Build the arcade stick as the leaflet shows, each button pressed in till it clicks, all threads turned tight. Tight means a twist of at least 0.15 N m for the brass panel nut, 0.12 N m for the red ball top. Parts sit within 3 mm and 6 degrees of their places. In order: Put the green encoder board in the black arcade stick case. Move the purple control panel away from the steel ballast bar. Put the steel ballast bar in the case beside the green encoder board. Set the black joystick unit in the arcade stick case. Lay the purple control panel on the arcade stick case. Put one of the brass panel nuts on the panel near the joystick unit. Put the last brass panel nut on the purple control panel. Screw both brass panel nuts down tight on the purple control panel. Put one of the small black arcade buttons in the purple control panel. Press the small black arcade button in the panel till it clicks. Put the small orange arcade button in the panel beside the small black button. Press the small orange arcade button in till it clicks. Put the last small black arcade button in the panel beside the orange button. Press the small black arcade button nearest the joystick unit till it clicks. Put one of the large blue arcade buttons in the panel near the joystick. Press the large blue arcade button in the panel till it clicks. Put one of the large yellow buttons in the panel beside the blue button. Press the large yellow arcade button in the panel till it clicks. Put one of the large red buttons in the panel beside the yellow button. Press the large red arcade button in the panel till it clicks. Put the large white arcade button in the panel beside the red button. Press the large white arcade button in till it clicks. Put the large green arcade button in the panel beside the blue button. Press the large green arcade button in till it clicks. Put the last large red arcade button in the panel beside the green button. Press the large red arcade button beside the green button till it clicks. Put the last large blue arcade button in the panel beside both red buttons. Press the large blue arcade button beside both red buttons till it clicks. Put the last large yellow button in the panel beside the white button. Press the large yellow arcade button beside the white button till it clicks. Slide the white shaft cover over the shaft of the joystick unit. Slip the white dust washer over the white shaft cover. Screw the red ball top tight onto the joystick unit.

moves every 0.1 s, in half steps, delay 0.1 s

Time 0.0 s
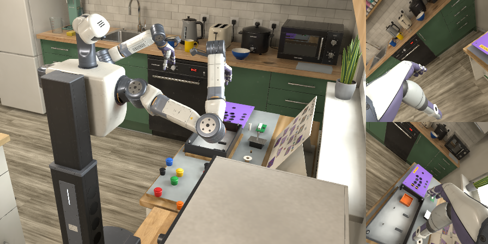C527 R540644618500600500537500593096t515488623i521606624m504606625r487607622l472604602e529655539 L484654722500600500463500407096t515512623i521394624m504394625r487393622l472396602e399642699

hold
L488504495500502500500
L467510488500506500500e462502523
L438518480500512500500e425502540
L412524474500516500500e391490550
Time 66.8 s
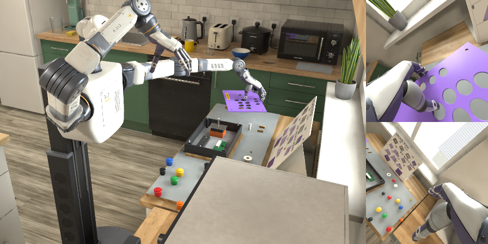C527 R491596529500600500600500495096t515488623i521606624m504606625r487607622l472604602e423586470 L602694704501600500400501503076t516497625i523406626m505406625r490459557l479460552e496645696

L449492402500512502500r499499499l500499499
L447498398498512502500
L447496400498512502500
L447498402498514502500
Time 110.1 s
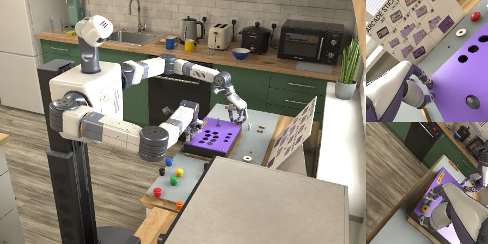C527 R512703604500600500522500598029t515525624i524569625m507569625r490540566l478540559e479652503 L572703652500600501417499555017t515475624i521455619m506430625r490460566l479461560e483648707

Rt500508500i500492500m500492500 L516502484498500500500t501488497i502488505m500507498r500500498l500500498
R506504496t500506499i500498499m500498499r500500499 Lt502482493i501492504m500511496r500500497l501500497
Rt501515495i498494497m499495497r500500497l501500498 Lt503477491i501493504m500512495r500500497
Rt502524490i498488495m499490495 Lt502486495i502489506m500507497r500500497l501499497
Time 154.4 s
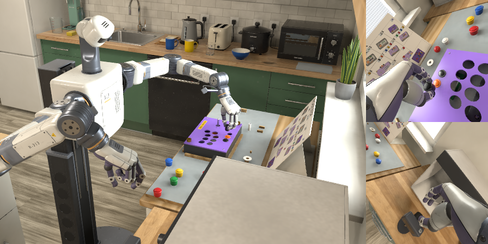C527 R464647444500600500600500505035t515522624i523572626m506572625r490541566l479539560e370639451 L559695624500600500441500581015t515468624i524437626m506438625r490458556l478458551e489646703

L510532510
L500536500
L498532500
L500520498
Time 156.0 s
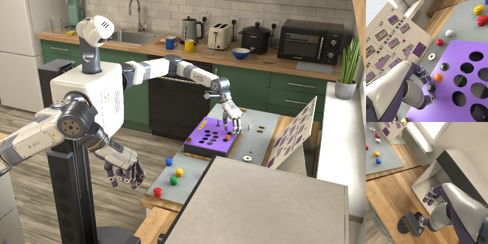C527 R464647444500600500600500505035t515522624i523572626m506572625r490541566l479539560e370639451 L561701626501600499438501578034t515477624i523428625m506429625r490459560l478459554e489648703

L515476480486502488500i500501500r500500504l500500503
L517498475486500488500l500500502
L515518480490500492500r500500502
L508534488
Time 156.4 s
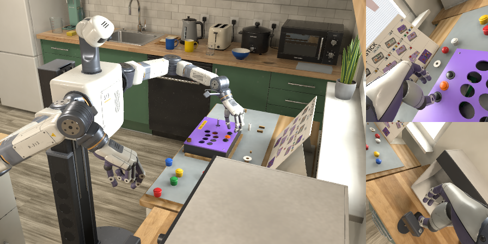C527 R464647444500600500600500504035t515522624i523572626m506572625r490541566l479539560e370639451 L564698622508599491438512578034t515478624i524429625m506428625r490459564l478460558e488648703

L504540496498500498500l500500501
L502538498
L502550500
L504550498l501501501
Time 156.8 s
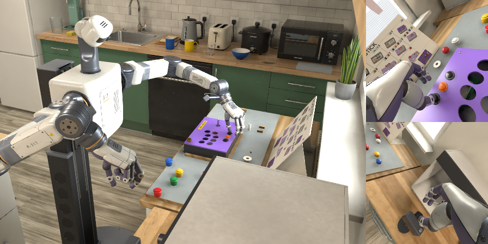C527 R463647444500600500600500505035t515522624i523572626m506572625r490541566l479539560e370639451 L564701621510599489439515577034t515477624i524429625m506428625r490459566l478460559e489649703

hold
Lt501500502
hold
Lt502499502
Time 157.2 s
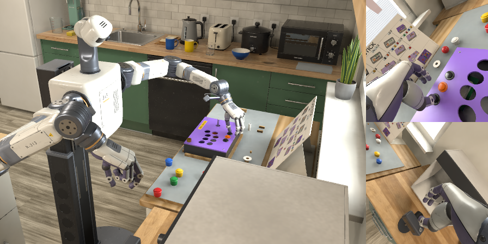C527 R462647444500600500600500505035t515522624i523572626m506572625r490541566l479539560e370639451 L564701620509599490438514578035t514478623i524429625m506428625r490460566l479461560e489649702

L500538498498502502500t502505502i500495500m500495500
L492520494498504502500t502506502
L469504481500514502500t503507502
L437490464500524502500t505508501e490486510
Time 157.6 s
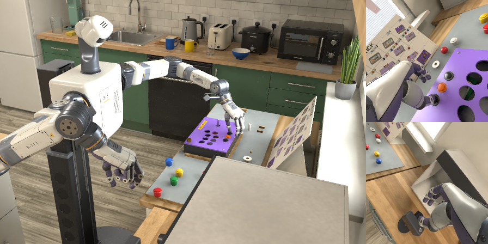C527 R463647443500600500600500504035t515522624i523572626m506572625r490541566l479539560e370639451 L564701620508599490439513578038t512478624i524425625m506425625r490460566l479461560e490649702

L404482447502534502500t507508501
L392478441502538500500t501502499
L390486439504542502500t499498499
L394492441504542502500t498497499
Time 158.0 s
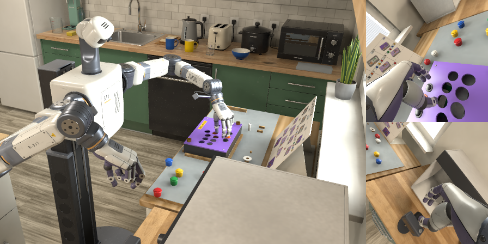C527 R463647443500600500600500504035t515522624i523572626m506572625r490541566l479539560e370640451 L546698610505599491459510590047t517485625i524424625m506424625r490460566l479461560e488648703

L396492439504542504500
L392492439504540504500
L392490439506540502500
L394490441506540500500
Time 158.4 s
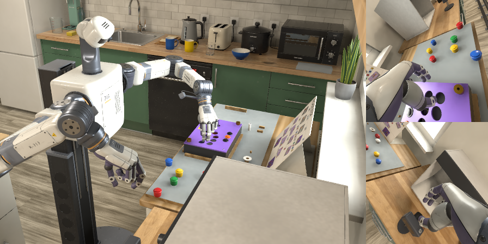C527 R464647444500600500600500505035t515522624i523572626m506572625r490541566l479539560e370640451 L525696599501600493485507599044t515483624i524424625m506424625r490460566l479461560e490648702

L394490439506540500500
L394492439506540502500e545498453
L396498441506540502500
L400508443504538500500
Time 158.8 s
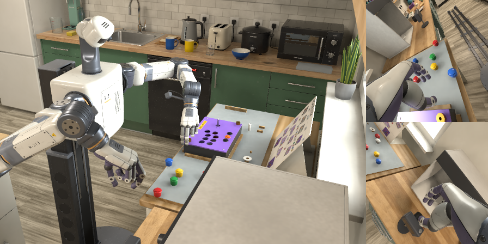C527 R464647444500600500600500505035t515522624i523572626m506572625r490541566l479539560e370639451 L504694587500600498512502599044t515483624i524424625m506424625r490460566l479461560e497649694

L417530455504530500500
L445556470502520500500
L474570487
L492568496500504500500
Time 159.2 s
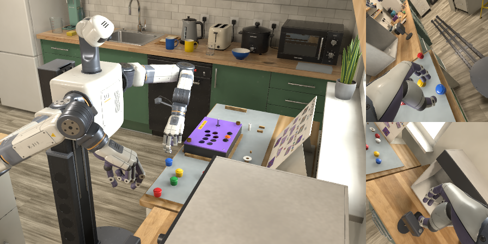C527 R463647443500600500600500505035t515522624i523572626m506572625r490541566l479539560e370639451 L490702579501600500530500596044t515483624i524424625m506424625r490460566l479461560e505652684

L498546500
L500524500
hold
hold
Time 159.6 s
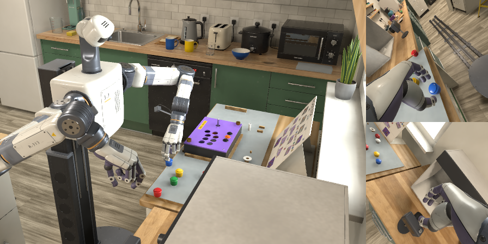C527 R464647444500600500600500505035t515522624i523572626m506572625r490541566l479539560e370639451 L490710579501600500531500595044t515483624i524424625m506424625r490460566l479461560e505657683

hold
L500512500
L500526498
L498536496e502510496
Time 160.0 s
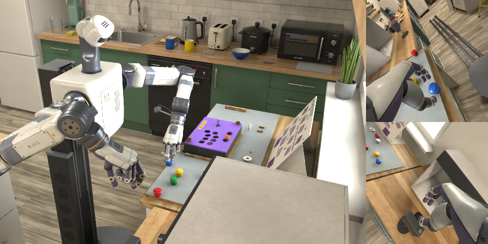C527 R464647444500600500600500505035t515522624i523572626m506572625r490541566l479539560e370639451 L490710579501600500531500595044t515483624i524424625m506424625r490460566l479461560e505657683

L498534498
L500522498
hold
hold
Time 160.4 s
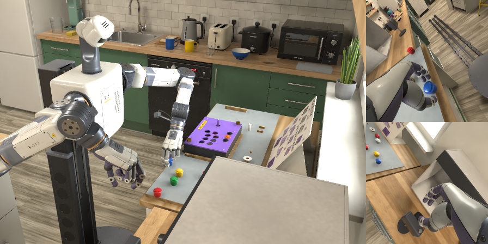C527 R464647443500600500600500504035t515522624i523572626m506572625r490541566l479539560e370639451 L489716579500600500531500595044t515483624i524424625m506424625r490460566l479461560e505659682

hold
Lt500488500i500512500m500512500
hold
L500502500t500488500i500512500m500512500
Lt500499500i500503500
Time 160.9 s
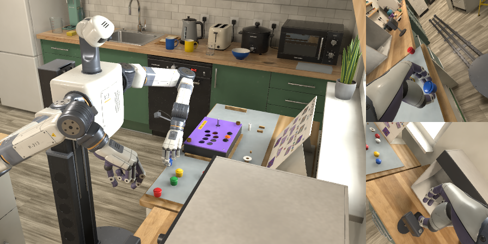C527 R464647444500600500600500505035t515522624i523572626m506572625r490541566l479539560e370639451 L489716579501600500531500595026t515474625i524434626m506434625r490460566l479461560e505659682

Lt500496499i499503499m500501499
Lt501487496i499506498m500503498r500500498l500500498
Lt502479494i499509497m500506497r500500497
L500496500t502480494i499510497m500508497l501500497
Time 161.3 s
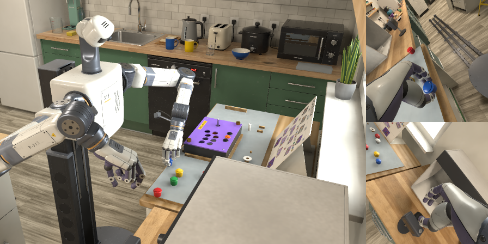C527 R464647444500600500600500505035t515522624i523572626m506572625r490541566l479539560e370639451 L489717579501600500531500595024t515474625i524435626m506435625r490460565l479461559e505659682

L500478500t502480494i498512496m499510496r500500497
L500454502t502481494r500500497l501499497
L504422504500498500500
L510404510500496502500i498511497m500509497r500500497l500500498
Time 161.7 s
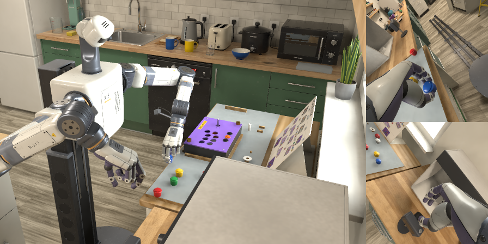C527 R464647444500600500600500504035t515522624i523572626m506572625r490541566l479539560e370639451 L490711579501600500530500595022t515472624i524435625m506436625r490460561l479461555e505657682

L531406527500486500500l500500498
L552426548500476500500r500499497l500500498
L572456568500466500500
L582480575500464502500l500499498
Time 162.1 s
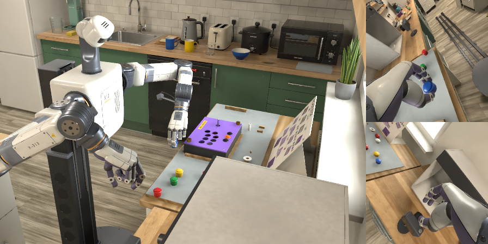C527 R464647443500600500600500505035t515522624i523572626m506572625r490541566l479539560e370639451 L496694585501600500520500598022t515472624i524435626m506436625r491459558l479460553e502649688

L588496579500462500500r499499498e440480566
L590500579500460500500
L591498581500460500500
L589498581502460500500r500498499l500499500
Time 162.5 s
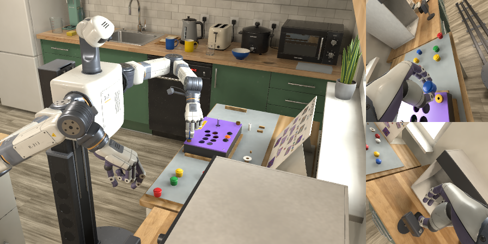C527 R464647444500600500600500504035t515522624i523572626m506572625r490541566l479539560e370639451 L514693600500600499493501600022t515472624i524435626m506436625r490458556l479459551e491646701

L589498581502460500500
L589498581502460500500
L588498579500460500500
L584502577500462498500
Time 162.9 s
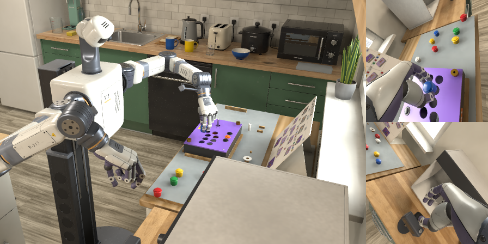C527 R464647444500600500600500504035t515522624i523572626m506572625r490541566l479539560e370639451 L531693616500600500467500595022t515472624i524435626m506436625r490457556l478459551e482645708

L568514560500470498500
L547526543502478498500
L525536521
L508538508
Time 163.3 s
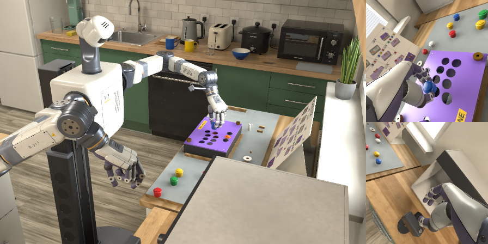C527 R464647444500600500600500504035t515522624i523572626m506572625r490541566l479539560e370639451 L543696627500600500450500587022t515472624i524435626m506436625r490457556l478458551e479645710

L500538500500500500500
L498532498
L498520500
L500508500
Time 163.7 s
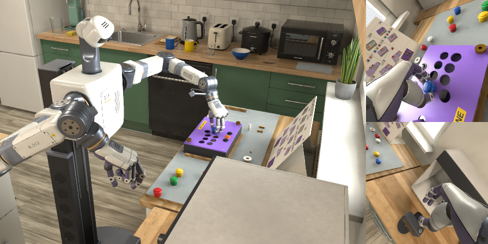C527 R464647444500600500600500504035t515522624i523572626m506572625r490541566l479539560e370639451 L543703627500600500449500586022t515472624i524435626m506436625r490457556l478458551e479646710

hold
hold
hold
Lt501490498i499506499m500505499
L500502500t501500500i500501500m500501500
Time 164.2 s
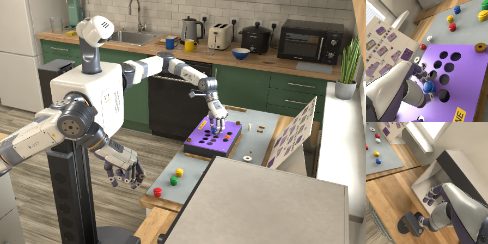C527 R464647444500600500600500505035t515522624i523572626m506572625r490541566l479539560e370639451 L543703627500600500449500586022t515472624i524435626m506436625r490457556l478458551e479646710

Lt500502500i500498500m500498500
Lt500504500i500496500m500496500
Lt500507500i500491500m500491500r500501502l500501502
L500496500t500507500r500504504l500501504
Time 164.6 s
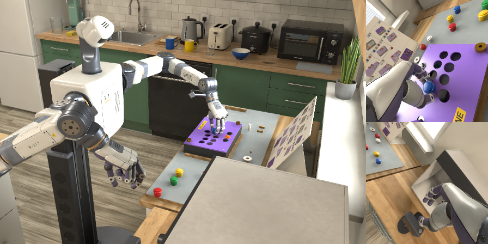C527 R464647444500600500600500505035t515522624i523572626m506572625r490541566l479539560e370639451 L543703627500600500449500586026t515475624i524433626m506434625r490457556l478458551e479646710

L500482500496500498500t500504500i500496500r500501505l500501503
L500466498494500496500t500501500i500500499r500501503l501501505
L508464488488500492500r500499504l501501504
L513474476486500490500l501501504
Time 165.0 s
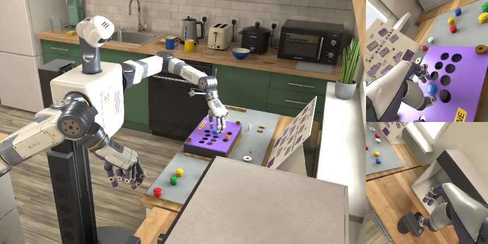C527 R464647444500600500600500505035t515522624i523572626m506572625r490541566l479539560e370639451 L543700627501600498449502586040t515481624i524426626m506426626r490459560l478460555e478646711

L517496471486500492500r500500503l500500502
L515516474488500494500l500500501e512498494
L510532484r500500502e510500494
L504538494r500501502e506504496
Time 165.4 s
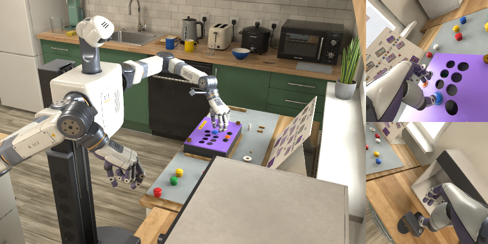C527 R464647443500600500600500504035t515522624i523572626m506572625r490541566l479539560e370639451 L546698622506599490450512586040t515481624i524426625m506426626r490459564l478461559e479646710

L500540498
L500548500
L502548500t500500501
L504548500
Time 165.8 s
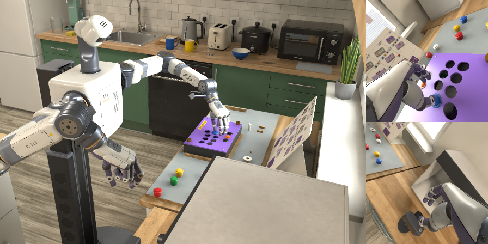C527 R462646444500600500600500505035t515522624i523572626m506572625r490541566l479539560e370639451 L546701621508599488450514585039t514480623i524426625m506426626r490460566l478461559e480646709

hold
Lt501500502
hold
L500536496496500500500t501503502i500497500m500498500
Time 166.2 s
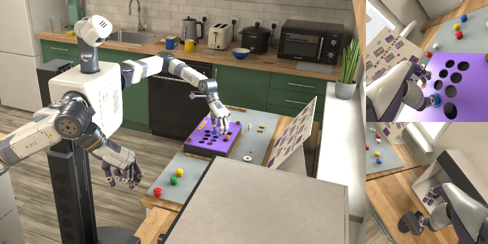C527 R462647444500600500600500505035t515522624i523572626m506572625r490541566l479539560e370639451 L547701621508599490450513585039t515480624i524426625m506426626r490460566l478461559e481646709

L496520488496496500500t501504502
L479506467498488502500t501505502
L456496437500478502500t504504501
L433492410500468504500
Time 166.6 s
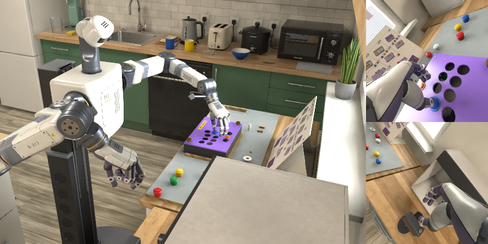C527 R464647444500600500600500504035t515522624i523572626m506572625r490541566l479539560e370639451 L545701618507599491445511583045t511484625i524424625m506424626r490460566l478461559e481646709

L427488400502462502500t503499499
L427492398502460502500t500498499
L429496400502460502500t499498499
L431498400502458504500e591530399
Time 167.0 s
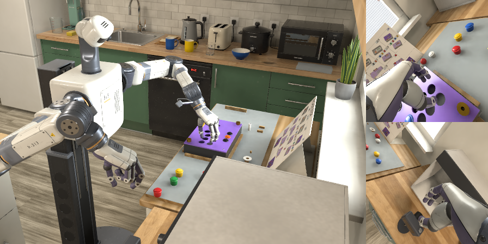C527 R463647443500600500600500504035t515522624i523572626m506572625r490541566l479539560e370639451 L530699599506600495427508568045t516483625i524423625m506424626r490460566l478461559e490649702

L431498400502458504500e596528373
L429496398504460504500e593528349
L427496398504460506500e583528331
L429498400504460506500e564528318
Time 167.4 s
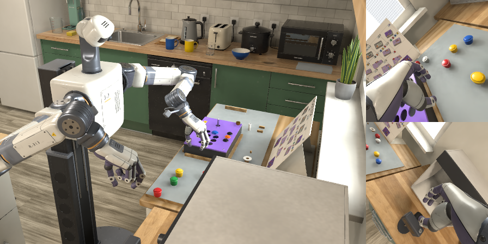C527 R464647444500600499600500504035t515522624i523572626m506572625r490541566l479539560e370639451 L517699580505600498411505546044t515483624i524423625m506424626r490460566l478461559e507655679

L429504402502460506500e544524317
L437516414502466506500e527504341
L450532434502474506500e514484378
L469546459502482504500e508476422
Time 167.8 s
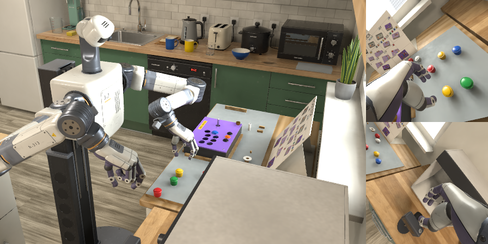C527 R464647443500600500600500505035t515522624i523572626m506572625r490541566l479539560e370639451 L504700562501600500403501523044t515483624i524423625m506424626r490460566l478461559e517659645

L485552482e505480466
L498544496e502488488
L502524502e502492502
hold
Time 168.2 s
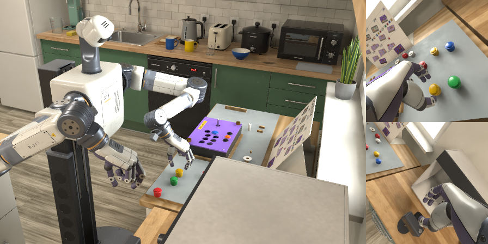C527 R464647444500600500600500505035t515522624i523572626m506572625r490541566l479539560e370639451 L501709559500600501401500517044t515483624i524423625m506424626r490460566l478461559e518655635

hold
hold
L500514500
L500528500
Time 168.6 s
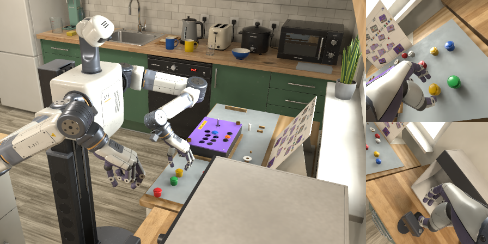C527 R464647443500600500600500505035t515522624i523572626m506572625r490541566l479539560e370639451 L501709559500600501402500517044t515483624i524423625m506424626r490460566l478461559e518655635

L500538500
L500534500
L500522500
hold
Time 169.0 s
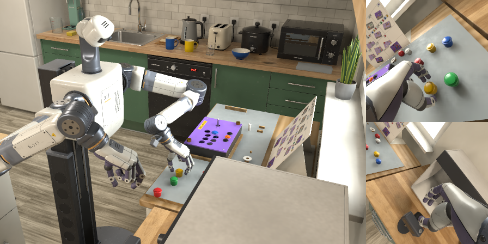C527 R464647444500600500600500504035t515522624i523572626m506572625r490541566l479539560e370639451 L501716559500600501402500518044t515483624i524423625m506424626r490460566l478461559e517658635

hold
hold
L500502500t500489500i500511500m500513499
Lt500488500
Lt500489500i500512500m500512500
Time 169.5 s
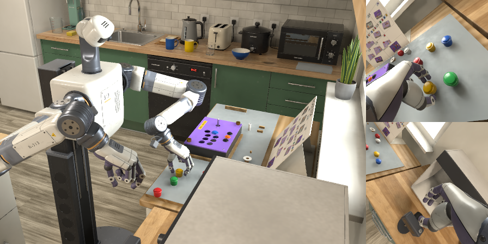C527 R464647444500600500600500504035t515522624i523572626m506572625r490541566l479539560e370639451 L501716559500600501402500518033t515478624i524429625m506430625r490460566l478461559e517659635

Lt499500500i500505500m500501500
Lt500500499i499500500m500501500
Lt501491498i499502499m500504498r500500499l500500499
Lt502483495i499505498m500507497r500500497l501500497
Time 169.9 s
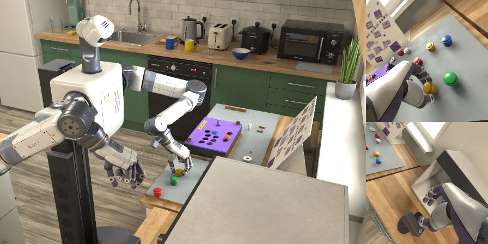C527 R464647444500600500600500505035t515522624i523572626m506572625r490541566l479539560e370639451 L501717559500600501402500517026t515475624i524434625m506435626r490460566l478461559e517659635

L500496500t502479494i499509497m500509496
L500478500t501481494m500509496r500500497
L502452502t501482495m500510496r500500497l501500498e506470502
L508422512500504500500i499509498l500500498e509452518
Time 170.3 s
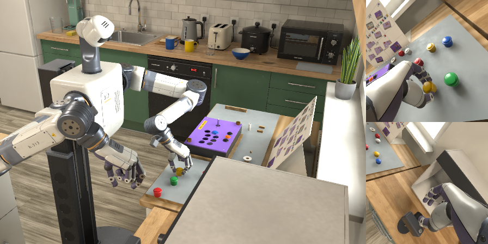C527 R464647444500600500600500504035t515522624i523572626m506572625r490541566l479539560e370639451 L501714559500600501402500517022t515472624i524435625m506435625r490460563l479461556e517658635

L521408529500508498500r500500497l500500498e509438546
L540424557500516500500r500500497l500500498e503444598
L559452582500524500500e488458642
L569478598500528500500r500499498l500499498e469474667
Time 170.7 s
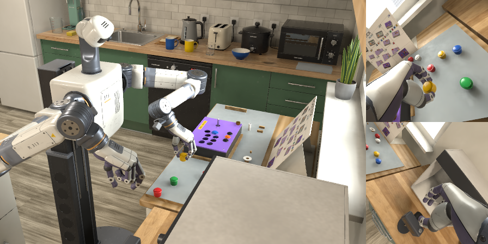C527 R463647443500600500600500504035t515522624i523572626m506572625r490541566l479539560e370639451 L506699566500600501403500525022t515472624i524435625m506435625r491460559l479461554e519648643

Re500502500 L573490604500530500500e449480672
L571494604500530500500e433486664
L571498602500530500500r499499499l500499499e423486648
L573496602500530500500
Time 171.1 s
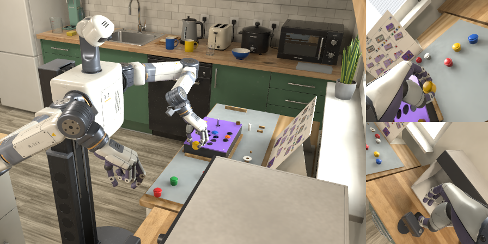C527 R464647444500600500600500505035t515522624i523572626m506572625r490541566l479539560e370639451 L520697585500600500410500543022t515472624i524435625m506435625r491459558l479460552e510644676

L575498604500530500500
L575494604498530500500r500499499l500499499
L571496602500528500500
L563500588500526500500
